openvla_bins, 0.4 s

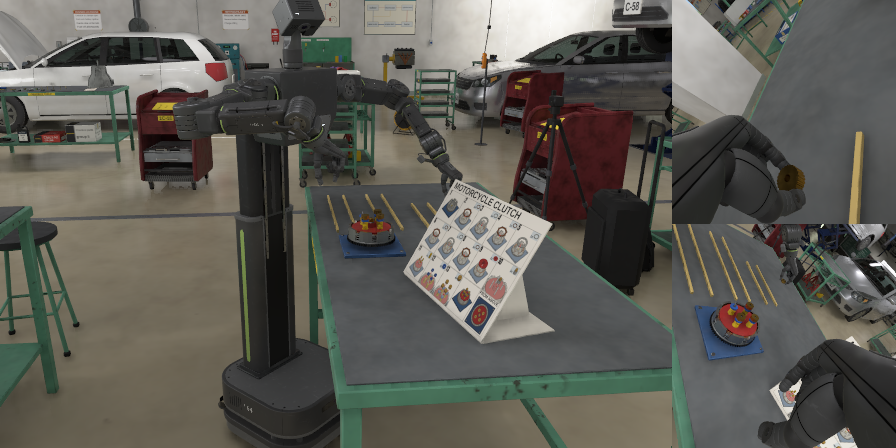R -21 -115 1536, 0 95 31, 76 -20 62, 21, tips 13 16 104, 13 62 105, 5 36 62, -9 33 56, -18 33 49. L 410 -104 2121, 1 95 31, -77 -19 60, 10, tips 13 -24 104, 12 -55 106, 5 -38 53, -9 -34 48, -18 -35 43. Base. Camera 1504, 0 -95 -31

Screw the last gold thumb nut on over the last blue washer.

128 128 128 128 128 128 66 128 128 128 128 128 128 128 128 128 128 128 128 128 128 128 70 132 82 128 181 145 0 128 128 128 128 128 128 128 128 128 128 127 127 128 128 128 128 128 128
